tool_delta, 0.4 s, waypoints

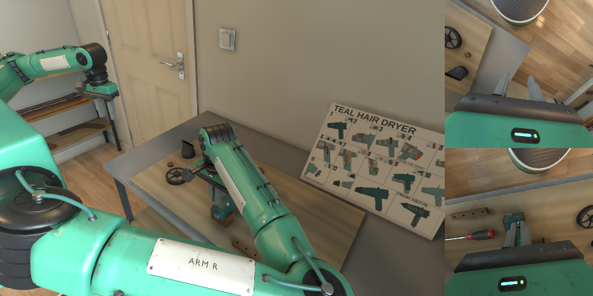R -11 541 505, -2 100 2, -78 -3 63, 8. L -413 442 818, 0 100 -1, -94 0 33, 40. Base. Camera 651, 1 58 81, 100 -2 0

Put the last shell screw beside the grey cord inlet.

R500500509500500500497 L500500500 B500500500
